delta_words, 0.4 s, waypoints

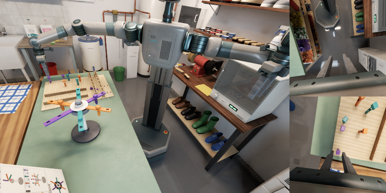R -784 608 1021, 0 100 0, 47 0 -88, 35. L 557 322 500, 1 100 1, 92 -1 39, 44. Base. Camera 1595, 6 60 79, 100 -10 0

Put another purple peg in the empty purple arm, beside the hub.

R left 1 down 31 near 3 cw 5
